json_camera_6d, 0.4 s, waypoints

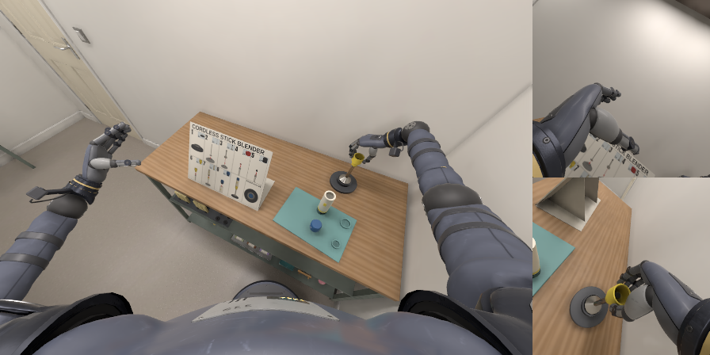R 400 -86 801, -1 56 83, -77 -53 35, 40, tips 15 18 124, 21 73 125, 4 73 126, -12 73 122, -27 77 110. L -388 -94 522, 90 -39 21, 42 90 -11, 96, tips 15 12 123, 21 -106 124, 4 -106 125, -13 -107 122, -28 -104 102. Camera 810, 0 -57 -82
{"right": {"position": [0.400, -0.086, 0.801], "rotation": [-0.638, 0.632, -0.439, -0.770, -0.534, 0.351], "gripper": 0.040, "thumb": [0.015, 0.018, 0.124], "index": [0.021, 0.073, 0.125], "middle": [0.004, 0.073, 0.126], "ring": [-0.012, 0.073, 0.122], "little": [-0.027, 0.077, 0.110]}, "left": {"position": [-0.388, -0.094, 0.522], "rotation": [0.142, -0.184, -0.973, 0.420, 0.901, -0.109], "gripper": 0.096, "thumb": [0.015, 0.012, 0.123], "index": [0.021, -0.106, 0.124], "middle": [0.004, -0.106, 0.125], "ring": [-0.013, -0.107, 0.122], "little": [-0.028, -0.104, 0.102]}}

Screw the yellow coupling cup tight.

{"right": {"position": [0.401, -0.085, 0.802], "rotation": [-0.688, 0.596, -0.414, -0.726, -0.576, 0.376], "gripper": 0.022, "thumb": [0.016, 0.041, 0.119], "index": [0.020, 0.062, 0.123], "middle": [0.005, 0.067, 0.124], "ring": [-0.012, 0.068, 0.122], "little": [-0.027, 0.070, 0.110]}, "left": {"position": [-0.389, -0.094, 0.522], "rotation": [0.142, -0.183, -0.973, 0.418, 0.902, -0.109], "gripper": 0.096, "thumb": [0.015, 0.012, 0.123], "index": [0.021, -0.106, 0.124], "middle": [0.004, -0.106, 0.125], "ring": [-0.013, -0.107, 0.122], "little": [-0.028, -0.104, 0.102]}}
